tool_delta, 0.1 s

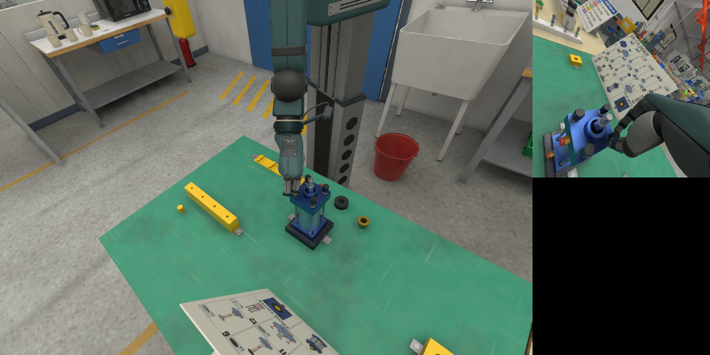R 18 462 393, 0 100 0, -16 0 -99, 3, tips 15 33 125, 17 57 125, 7 45 75. Base. Camera 645, -8 72 69, 99 11 0

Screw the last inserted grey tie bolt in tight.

R500500500500500500506t502494500i499505500m500500499 B500500500
